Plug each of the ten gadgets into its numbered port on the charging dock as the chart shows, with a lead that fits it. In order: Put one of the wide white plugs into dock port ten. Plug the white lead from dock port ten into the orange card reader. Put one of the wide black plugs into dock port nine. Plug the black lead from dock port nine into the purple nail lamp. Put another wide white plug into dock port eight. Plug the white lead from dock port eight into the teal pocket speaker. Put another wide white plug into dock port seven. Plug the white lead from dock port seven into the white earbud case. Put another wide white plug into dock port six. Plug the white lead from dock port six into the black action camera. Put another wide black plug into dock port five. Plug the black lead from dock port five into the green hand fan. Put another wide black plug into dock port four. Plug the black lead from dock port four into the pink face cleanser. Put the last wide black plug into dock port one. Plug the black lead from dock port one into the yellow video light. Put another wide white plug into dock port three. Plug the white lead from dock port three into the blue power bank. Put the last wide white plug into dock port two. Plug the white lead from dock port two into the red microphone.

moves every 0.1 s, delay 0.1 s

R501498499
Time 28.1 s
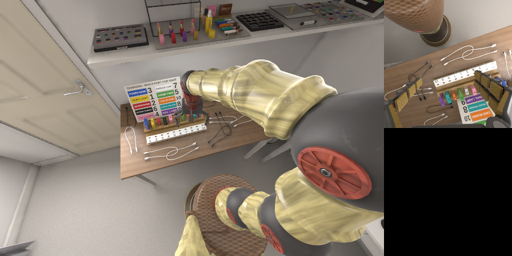C559 R500646343500600500400500501132e542528260

R501501499
R501507499e499509502
R501516498e499518502
R501522498e499523503
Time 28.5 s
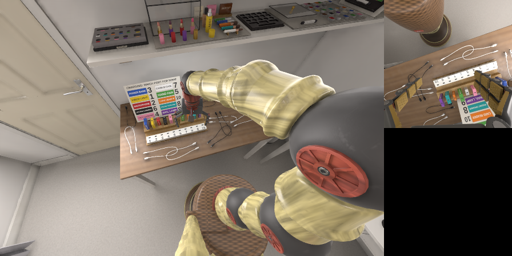C559 R500646344500600500400500501132e542526260

R501524499e498522504
R501523499e498522504
R501521499e499522503
R501519499e499522502
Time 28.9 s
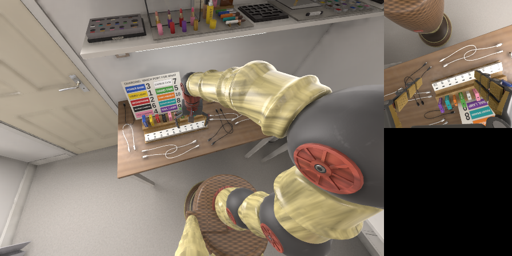C559 R500648343500600500400500501132e541527261

R501519499e499522502
R501516499e500521501
R501511499e500518499
hold
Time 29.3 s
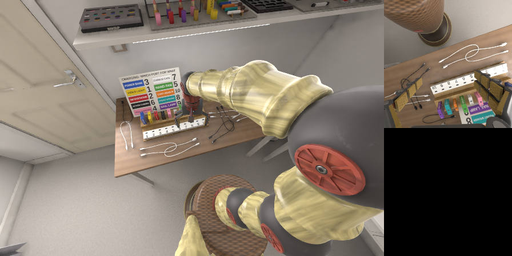C559 R500647344500600500400500501132e542527261

hold
hold
R501499499
hold
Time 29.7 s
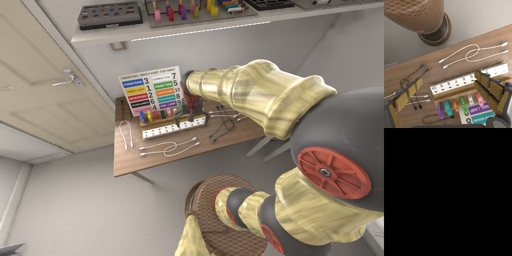C559 R500646344500600500400500501132e542528260

R502498500500501500460
R504496502500502500460
R507495507500506500460
R513496515500512500500
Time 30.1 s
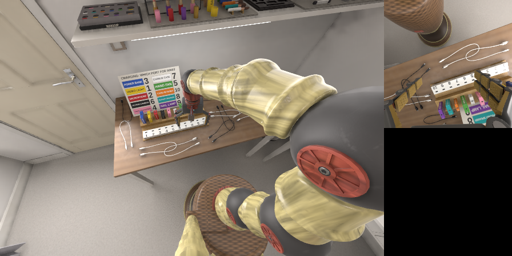C559 R501645344500600500400500503132e542528260

R520501524500518500500
R526508532500522500460
R529514536501523500460
R531519538501523499460
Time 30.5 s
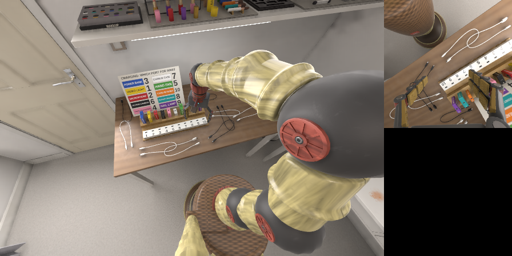C559 R510647356499600499405499530105e541529267

R532520538501522499460
R532522538501522499460
R531523538501521499460
R531524538501521499460
